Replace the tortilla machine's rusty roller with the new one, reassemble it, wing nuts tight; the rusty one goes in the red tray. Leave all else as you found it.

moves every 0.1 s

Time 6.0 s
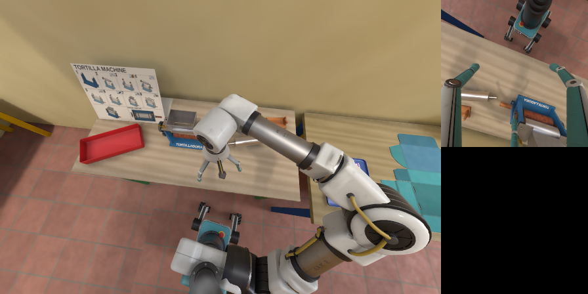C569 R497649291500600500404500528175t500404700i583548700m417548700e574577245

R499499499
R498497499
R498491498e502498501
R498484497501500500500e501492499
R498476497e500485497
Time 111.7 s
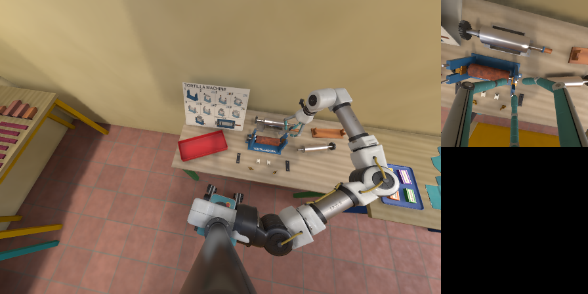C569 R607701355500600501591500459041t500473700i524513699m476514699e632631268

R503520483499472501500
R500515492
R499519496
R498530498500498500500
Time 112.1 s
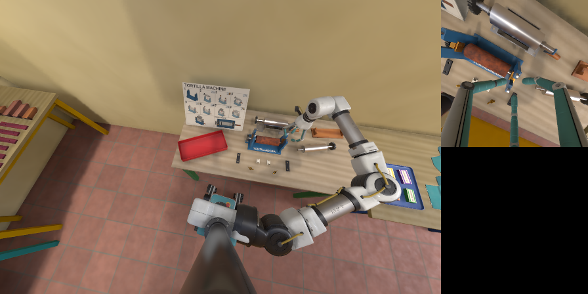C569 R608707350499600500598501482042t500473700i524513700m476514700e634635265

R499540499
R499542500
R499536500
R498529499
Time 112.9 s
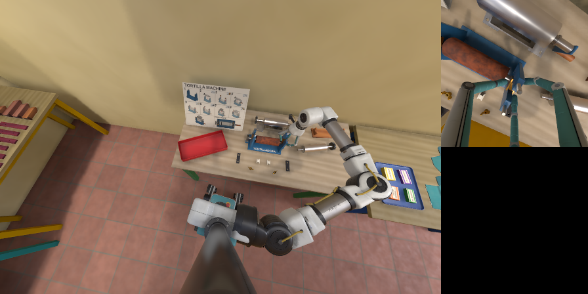C569 R608726350499600500598501483036t500476700i521512700m478513699e635641266

Rt500505500i496497500m504497500
Rt500505500i496497500m504497500
Rt500505500i496497500m504497500
Rt500502499i499499499m501499499
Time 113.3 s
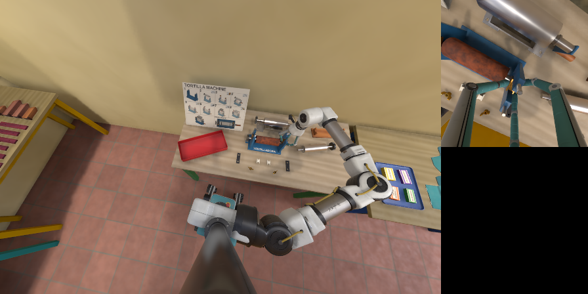C569 R608726350499600500598501483028t500480700i518510700m482510700e635641266

Rt500506498i494496498m506496498
Rt500510497i490493496m511494496
Rt500507498i494495498m507496498
Ri498496499m504495499
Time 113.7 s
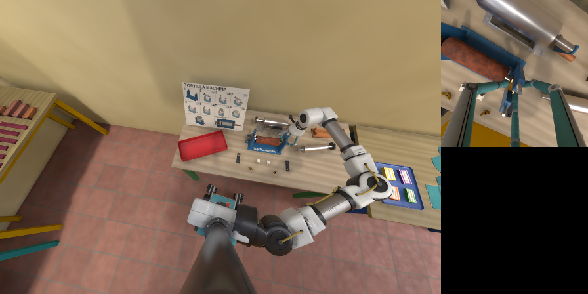C569 R608726350499600500598501483021t500481700i513510698m488510698e635641265

Rt500507498i499495499m499495500
hold
hold
R498488499t500508498i499494499m501494499
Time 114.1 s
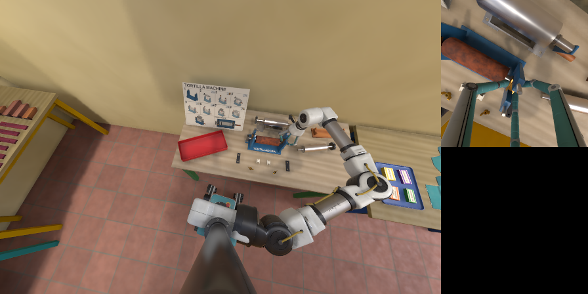C569 R608726350499600500598501483022t500481700i513510699m487510699e635641265

R498477499
R498464499i499493499
R499457499m500493499
R499453500t500509497m501493498
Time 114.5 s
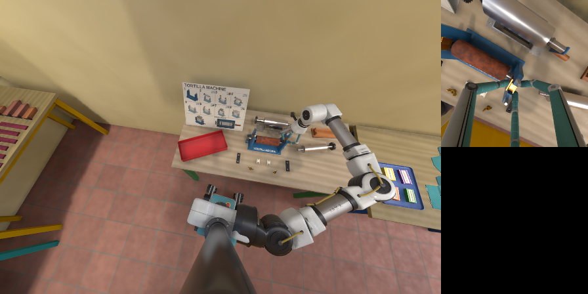C569 R608718350499600500598501483022t500480700i514509699m487509699e635638265

R499452500i498493498m501492498
R498451499t500510497
R498451497i499493499
R496456484
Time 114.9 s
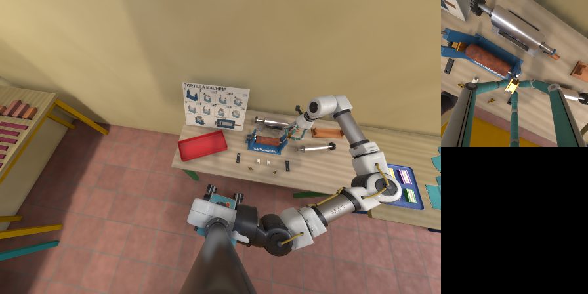C569 R608705350499600501598501483021t500480700i513509698m487508698e634633264

R494463469e507488476
R491479452
R489496440
R489518438
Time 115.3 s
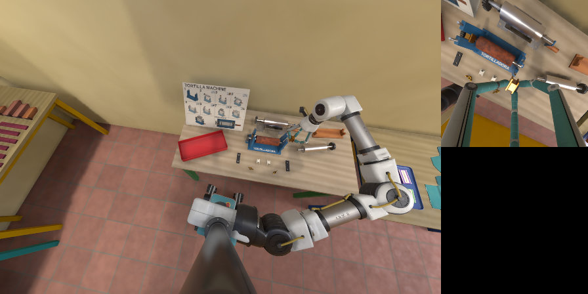C569 R606695339500600501598500483022t500480700i513509699m487508698e638632255

R490535443
R491549453
R492558462e509524469
R494565472e507523477
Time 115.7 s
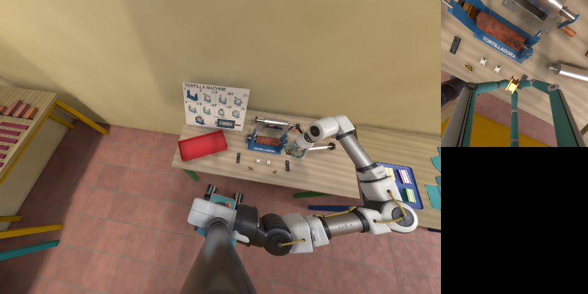C569 R604709323500600501598500483022t500480700i513509699m487508698e642639242

R495568479e505521484
R496568486
R497566490i499493498m500494499
R498558494
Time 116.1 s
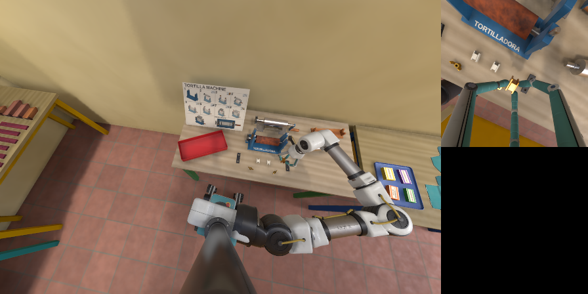C569 R602731317500600500598500482022t500480700i513509699m487508698e643645239

R498548496
R498534498
R498522499
R499513499
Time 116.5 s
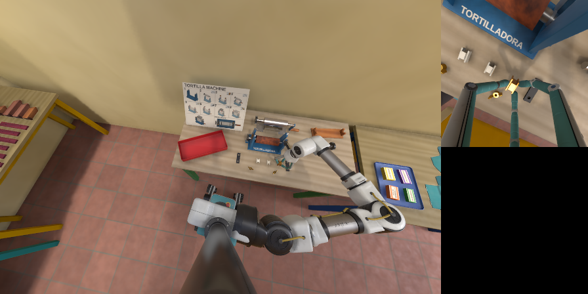C569 R602744316499600500598501483022t500480700i513509698m486508698e643649240

R499508499t500508497i500495499m500495499
R499504499t500503499i500498500m500498500
Rt500499500i501500500m499500500
Rt500499500i501501500m499501500
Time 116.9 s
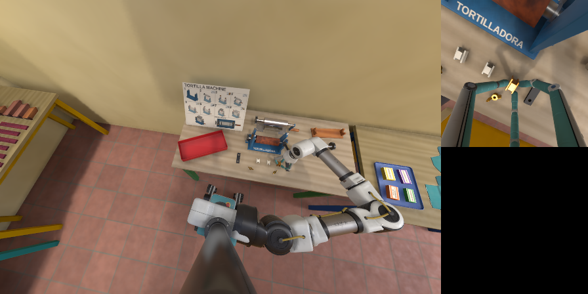C569 R602746316499600500598501483023t500478700i514509698m486509698e643650241

Rt500499500i502501500m498501500
Rt500498500i503501500m497501500
Rt500495500i506503500m494503500
Rt500495500i507503501m493504501
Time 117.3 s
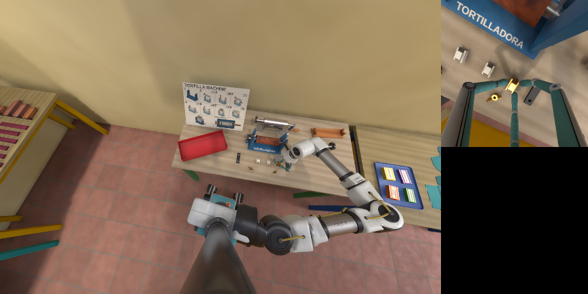C569 R602746316499600500598501483030t500475700i517511698m483510698e643650241

Rt500497500i506503501m494503501
hold
hold
Ri501500500
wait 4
R499499500
R499500500
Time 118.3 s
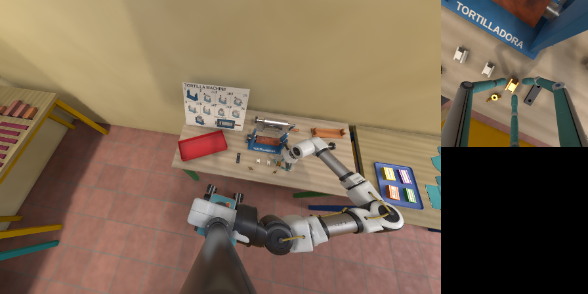C569 R603746317499600500598501483041t500472700i523513699m477513699e643650241

hold
hold
hold
hold
R499491499
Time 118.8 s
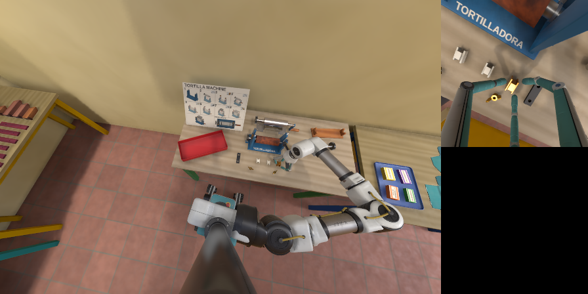C569 R603747317499600500598501483041t500472700i523513699m477513699e643650241

R499484499
R499474499
R498466499e501490492
R497456501e500488494
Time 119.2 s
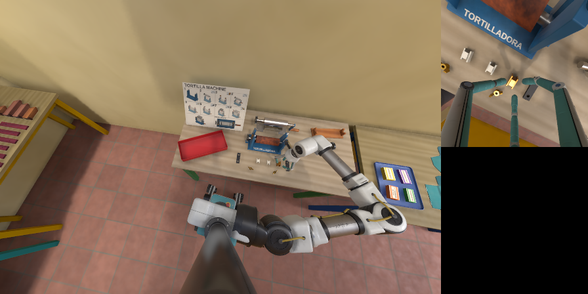C569 R603739316499600501598501483041t500472700i523513699m477513699e643648239

R495447503e500485497
R490440508e498484504
R485438513e496481513
R477440520e493476524
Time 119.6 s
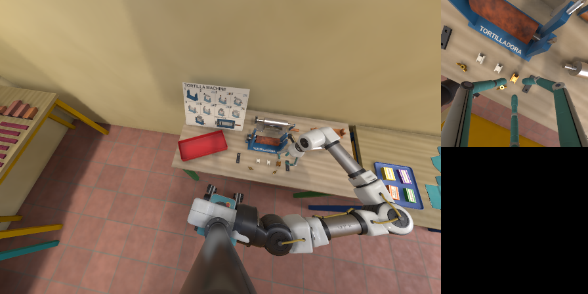C569 R600721319499600501598501483041t500472700i523513699m477513699e643643240

R471444526e490476534
R464452532e486475543
R459460538
R454470541
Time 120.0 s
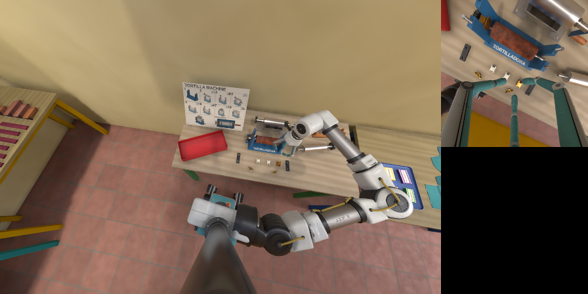C569 R589707330500600500598500483041t500472700i523513699m477513699e639635253

R451477544
R450484545
R449489546e468487555
R449494546e465488553
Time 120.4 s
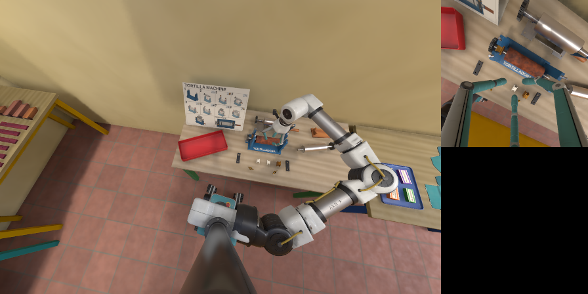C569 R574702344500600500598500483041t500472700i523513699m477513699e630630272

R450499546
R454510542
R460521536
R473533523
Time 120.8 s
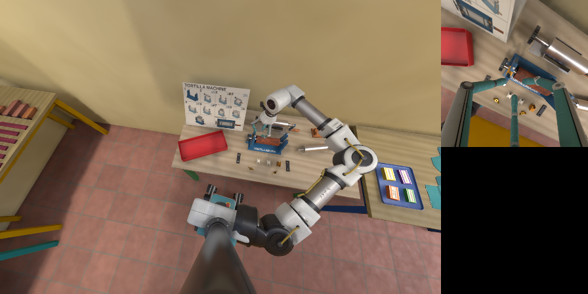C569 R561705357500600499598500483041t500472700i523513699m477513699e619628287

R485541512
R494544504
R498543500
R499537499
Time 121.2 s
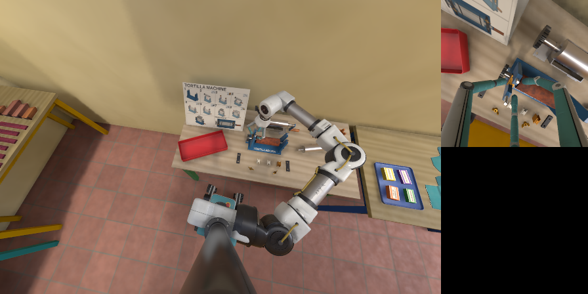C569 R558719359499600500598501483041t500472700i523513699m477513699e616634292

R499530499
R499520499
R499513499
R498506499
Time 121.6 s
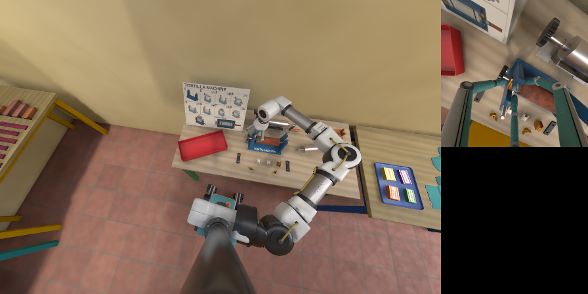C569 R558726359499600500598501483041t500472700i523513699m477513699e617638292

hold
hold
Rt500503500i498499500m502499500
Rt500506500i496498500m504498500
hold
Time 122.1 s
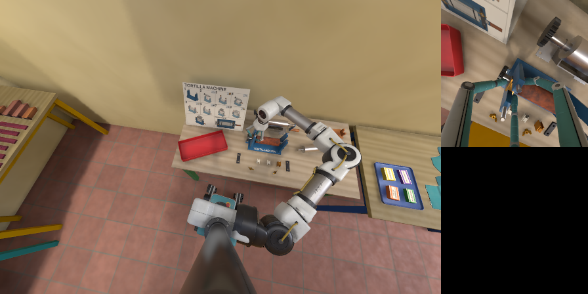C569 R558726359499600500598501483036t500475700i522512699m479512699e617638293

Rt500506500i496498500m504498500
Rt500506500i496498500m504497500
Rt500506500i496498500m504497500
Rt500500499i500499500m499500500
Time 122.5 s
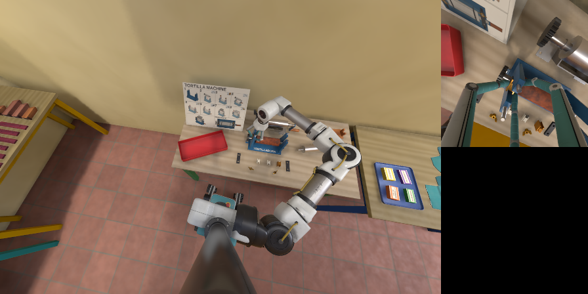C569 R558726359499600500598501483028t500480700i518511700m482511700e617638293

Rt500505498i495497498m505497498
Rt500510496i490494496m510493496
Rm511493496
Rt500510497i494494498m506494498
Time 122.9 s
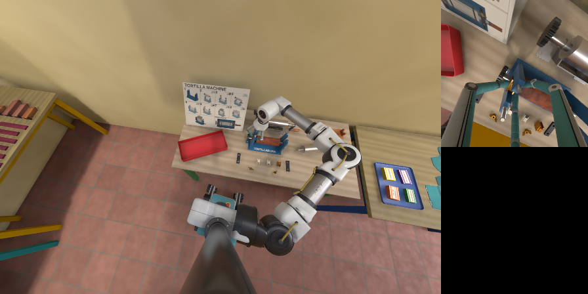C569 R558726359499600500598501483021t500481699i512510698m487510698e617638293

Rt500509498i498493499m503493499
Ri499493499
hold
Ri499493499m502493498
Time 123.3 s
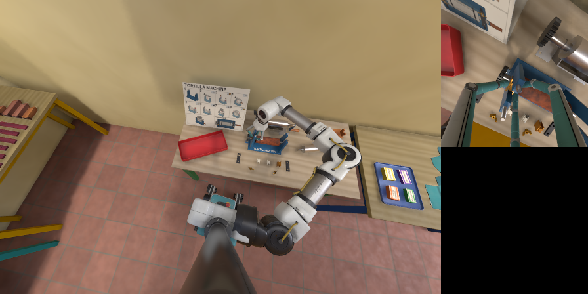C569 R558726359499600500598501483021t500480700i513509698m488509698e617638293

hold
Rt500510497m501492498
R499497499
R499488499
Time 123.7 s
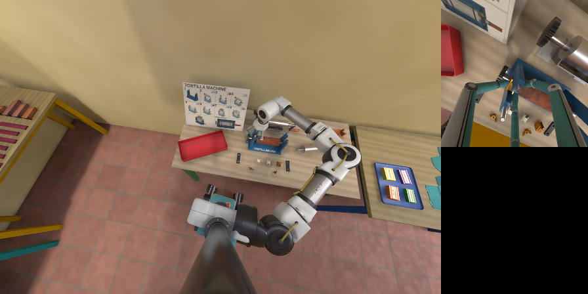C569 R558726359499600500598501483021t500480700i513509698m487509698e617638293

R499477499i500493499m500493499
R499465500
R498458499
R498454499e496477497
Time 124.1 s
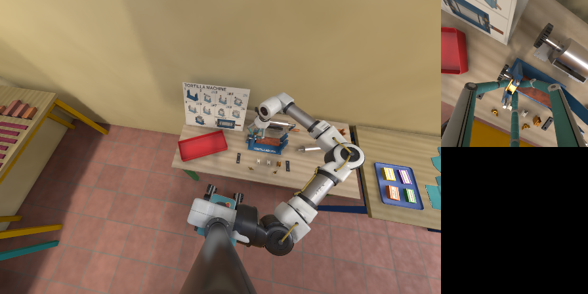C569 R558718359499600500598501483021t500480700i513509698m487509698e617635292

R498452499
R498451499
R498452497
R496456485
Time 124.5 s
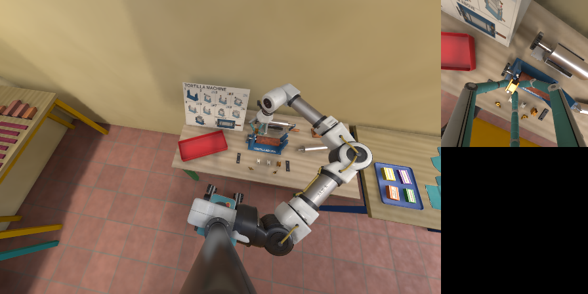C569 R558703359499600501598501483021t500480700i513509698m487509698e616627290

R493464470
R489479452
R487497441e520494473
R487518439e521503475
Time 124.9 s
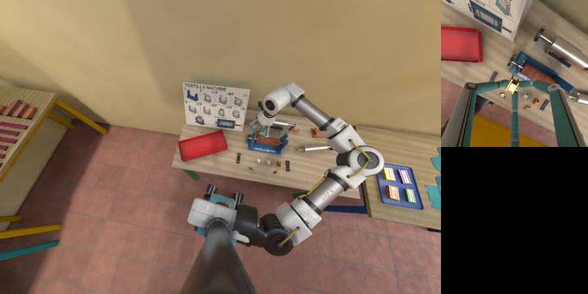C569 R556695347500600501598501483021t500480700i513509698m487509698e620623284

R488535443
R489549453
R491559463
R493565472
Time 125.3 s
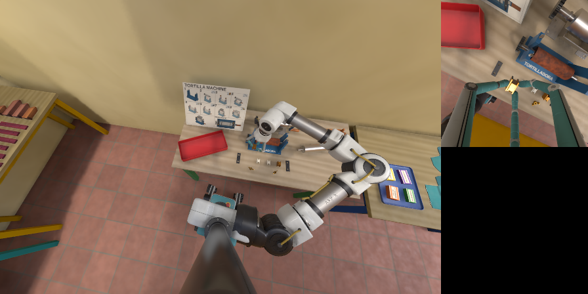C569 R553709331500600501598500483021t500480700i513509698m487509698e625628280

R494568479e506529503
R496568485
R497566490
R498559494
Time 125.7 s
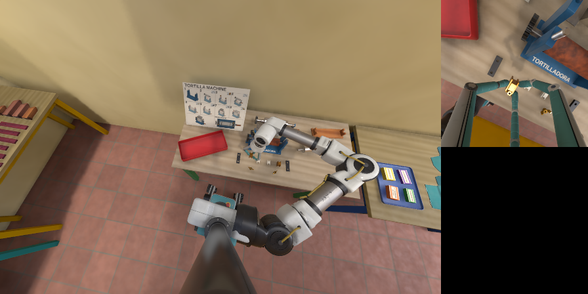C569 R552731326500600500598500483021t500480700i513509698m487509698e626637282

R498548496
R498534498
R498522499
R499514499
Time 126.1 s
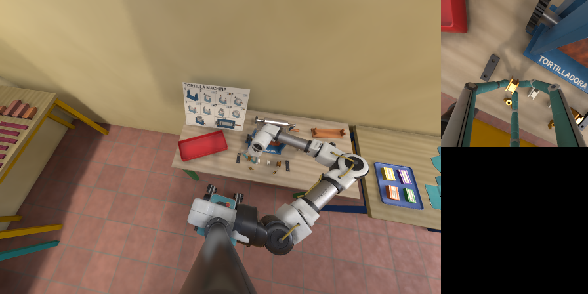C569 R551744325499600500598501483021t500480700i513509698m487509698e625644284

R499509499t500509497i501495499m500495499
Rt500503499i500498500m500498500
Rt500499500i501500500m499500500
Rt500499500i501501500m499501500
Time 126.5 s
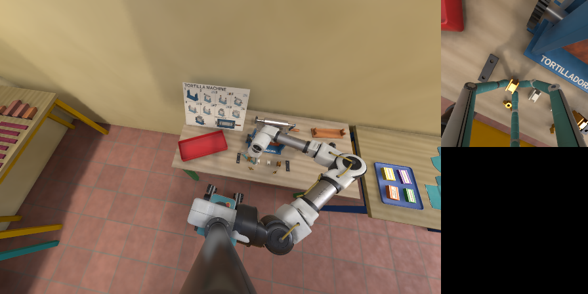C569 R551747325499600500598501483022t500479700i513509698m487509698e625646284

Rt500498500i502501500m498501500
Rt500498500i503501500m497501500
Rt500495500i506503500m494503500
Ri507503501m493503501
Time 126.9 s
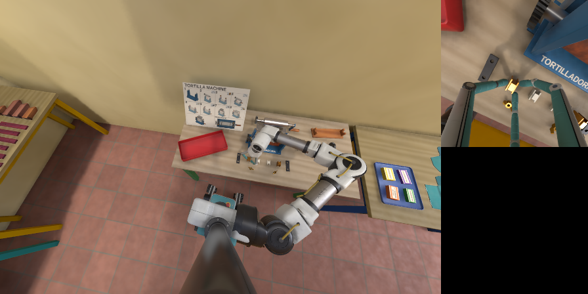C569 R551747325499600500598501483030t500475700i517511698m483511698e625646284

Ri506503501m494503501
Ri504501501m496501501
hold
hold
R499491499m499500500
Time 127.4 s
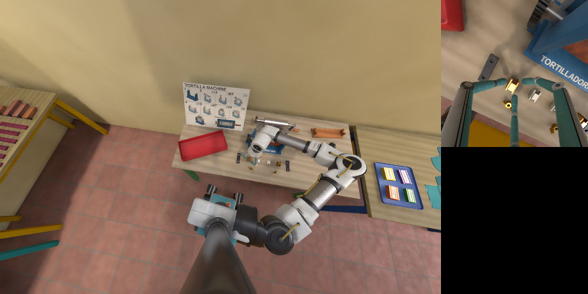C569 R551747325499600500598501483040t500473700i523513699m477513700e625646284

R499480500500502500500t500498500i503502500m497501500
R500463501500510500500t500492500i507504500m493504500e503481492
R501449502500519500500t500487500i512507500m488507500e505473488
R504439505500528500500t500484500i514508500m486509500
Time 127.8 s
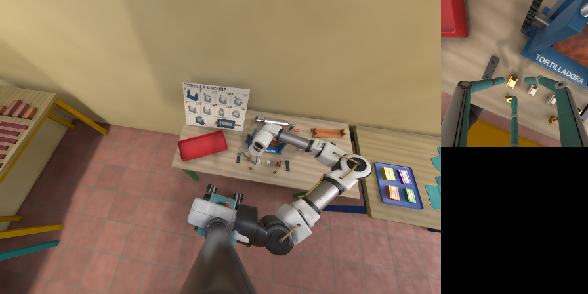C569 R552738326499600500597501475056t500465700i530517699m470517700e626641282

R508435508500534500500t500486500i513508500m487508500
R513439513500537500500
R518445518500538499500
R523455524499539499500
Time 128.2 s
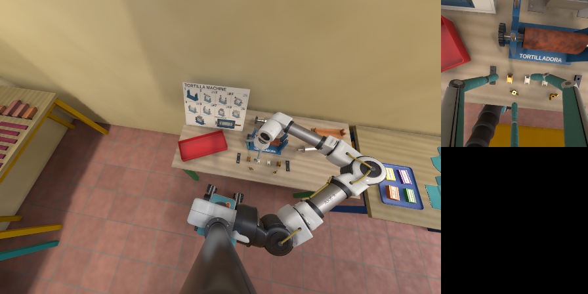C569 R555719329499600501580501440085t500451700i542525699m458525700e627632278

R528464529499539500500i501500500m499500500e501485491
R534474534500539500500
R539484538500539500500
R540496539500539499500
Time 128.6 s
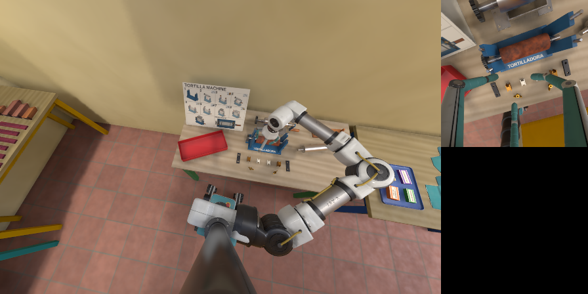C569 R566709339500600500548500412085t500451700i543525699m457525700e627628275

R538509537500539499500
R532525531500538499500
R525537525500537499500
R516544516501533500500
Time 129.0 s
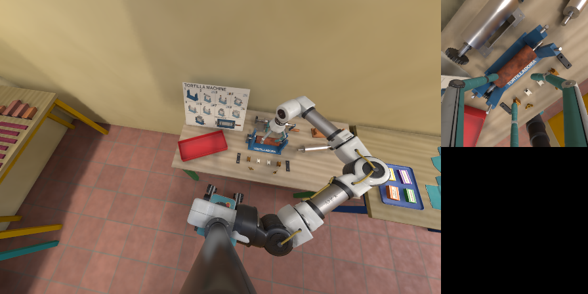C569 R577715350500600499508499400085t500451700i543525699m457524700e627631277

R509544509501527499500e501517506
R503538503501518500500e501515505
R500530501e500511504
R499525500
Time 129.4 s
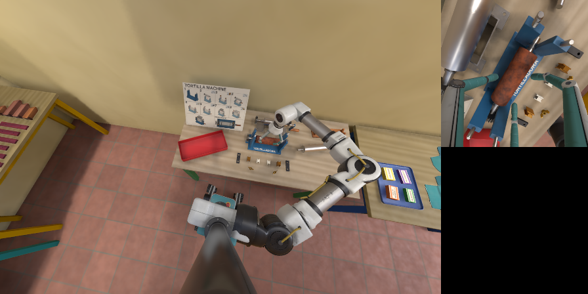C569 R579728353500600500483500401085t500451700i543525699m457524700e627636280

R499522500
R498520499
R498518498
R498514499
